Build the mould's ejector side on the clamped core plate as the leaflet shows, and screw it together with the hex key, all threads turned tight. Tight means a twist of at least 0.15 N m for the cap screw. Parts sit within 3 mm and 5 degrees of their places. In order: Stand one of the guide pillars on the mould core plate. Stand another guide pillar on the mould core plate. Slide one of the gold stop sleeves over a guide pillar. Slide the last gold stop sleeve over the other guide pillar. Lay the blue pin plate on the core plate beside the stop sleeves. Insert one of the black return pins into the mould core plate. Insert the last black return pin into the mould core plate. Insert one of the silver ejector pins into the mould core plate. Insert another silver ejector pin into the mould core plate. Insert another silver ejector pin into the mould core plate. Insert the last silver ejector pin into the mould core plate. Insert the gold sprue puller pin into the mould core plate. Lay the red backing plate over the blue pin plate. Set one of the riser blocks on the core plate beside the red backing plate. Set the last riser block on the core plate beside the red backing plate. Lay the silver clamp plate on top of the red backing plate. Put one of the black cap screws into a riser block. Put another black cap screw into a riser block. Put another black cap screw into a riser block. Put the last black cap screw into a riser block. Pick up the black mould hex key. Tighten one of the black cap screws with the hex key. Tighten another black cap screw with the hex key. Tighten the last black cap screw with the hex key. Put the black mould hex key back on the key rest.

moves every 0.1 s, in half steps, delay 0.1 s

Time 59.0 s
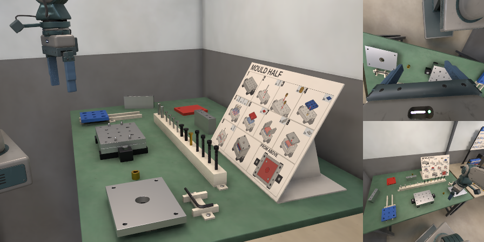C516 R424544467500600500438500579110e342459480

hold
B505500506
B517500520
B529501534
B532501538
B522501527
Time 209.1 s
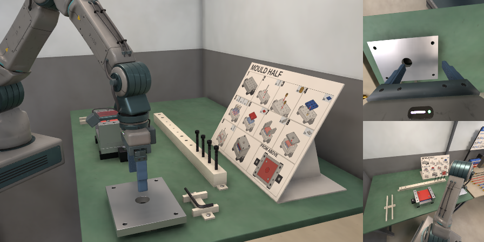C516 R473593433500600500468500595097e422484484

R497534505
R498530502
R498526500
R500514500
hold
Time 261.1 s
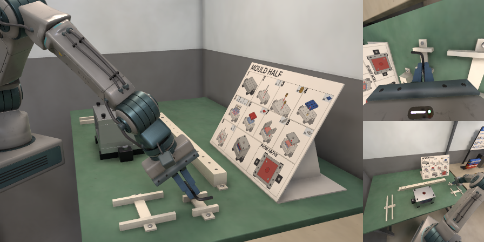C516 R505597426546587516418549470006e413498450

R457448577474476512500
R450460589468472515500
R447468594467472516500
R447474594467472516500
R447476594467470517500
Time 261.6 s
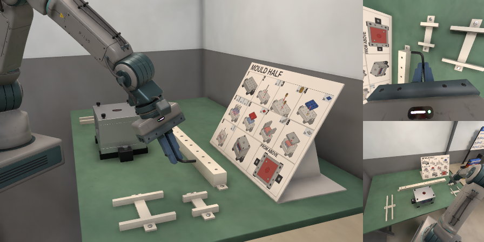C516 R495584445536593503422531445006e407479470

R449474593467470517500
R449474593468472515500
R449472593468472515500
R447474594467472516500
R449472593467472516500
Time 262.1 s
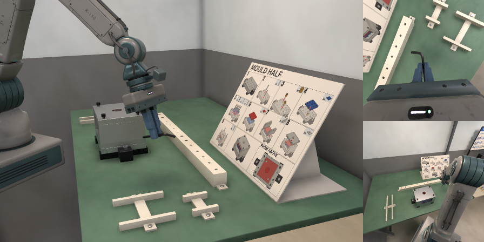C516 R481578469525595483437502422006e400468494

R449472593467472516500
R448472591467470517500
R451474593467470517500
R451472593469472517500
R451472593468472515500
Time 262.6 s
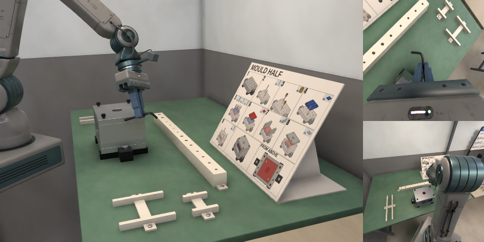C516 R468571493519590460461470413006e389463509

R451472593467472516500
R451472595467472516500
R453470594467472516500
R453470592468472515500
R453470592468472515500
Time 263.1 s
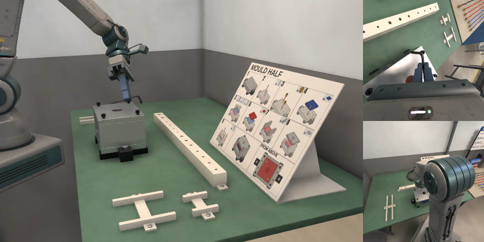C516 R456563517521577440489441420006e385463517

R455472592468472515500
R459482583470476515500
R466494569476480511500
R478512542485488507500
R490522519493494504500
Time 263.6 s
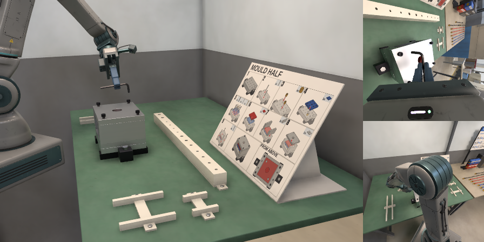C516 R445557539527563427514423438006e389465527

R499520504
hold
hold
hold
hold
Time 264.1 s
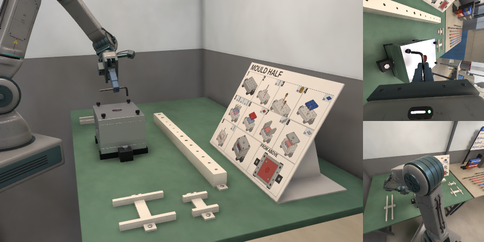C516 R444561541528561426516421441006e391467530

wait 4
R502510500502502502500
R504518501502504502500
R504516499
R502510498
R499506496
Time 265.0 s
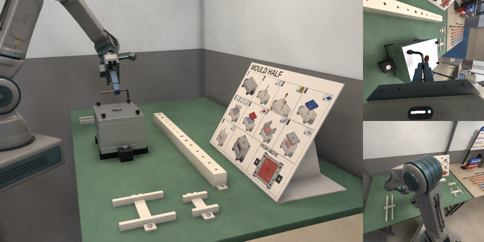C516 R445563541526562426516422440006e393468531

R501506496
R501504496
R499504496498500500500
R500502500492500500500
R498502502484502501500
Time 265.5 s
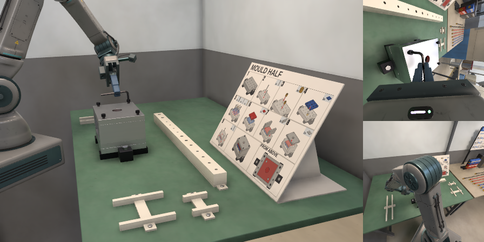C516 R445564541527562426516422440006e394468531

R499502506482502502500
R499504506482500502500
hold
hold
hold
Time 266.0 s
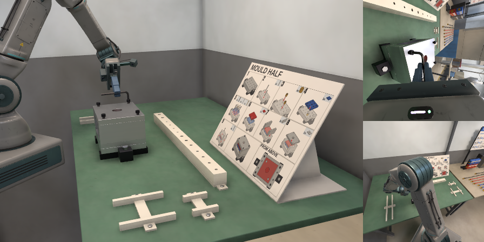C516 R444564542526551418515414451006e398472537

R500502500500500500510
hold
hold
hold
R498498502
R495490513
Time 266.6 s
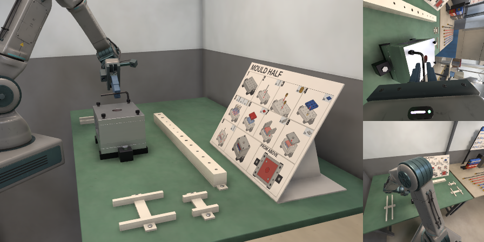C516 R444565542526551418515414451016e398472537

R491480526500500502500
R493462524
R497450515506504501500
R505458495531518499500
R513478483555530500500
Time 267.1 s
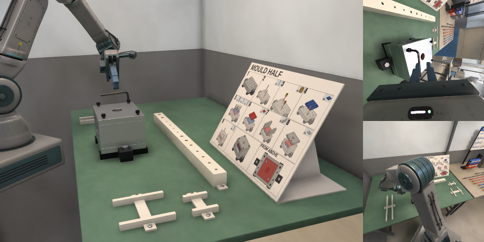C516 R443556546524555420515416447016e395470536

R519494475570538501500
R520502477576540500494
R520508481576542500500
R522514481574542500492
R523528483570538501500
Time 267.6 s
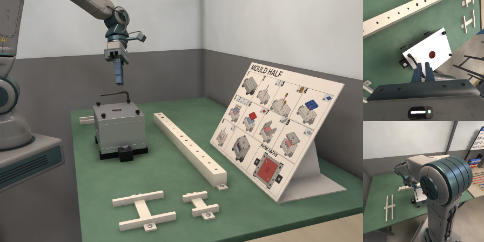C516 R447556541503593464489464407000e383462518

R521540485563534498500
R512546491541522499500
R503544497518510498500
R486532509504504499500
R471518519500508500500
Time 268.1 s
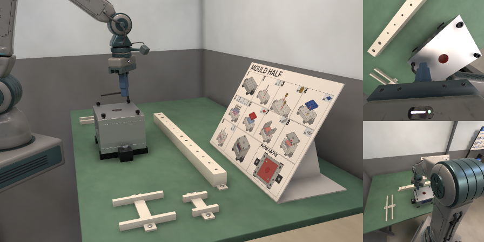C516 R451567538500600500469500405000e381461512

R467506538500510500500
R477502554500512500500
R501500561500514500500
R525500558500514502500
R549502538500514502500
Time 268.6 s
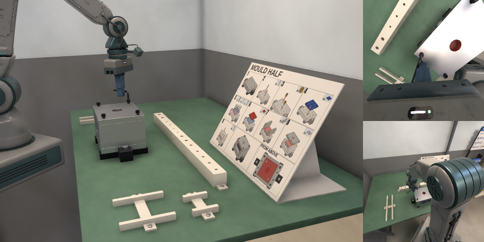C516 R447568550501600500459500409000e381461514

R562502513500514500500
R559500481500514500500
R546500459500514500500
R522500442500516498500
R497500437500516498500
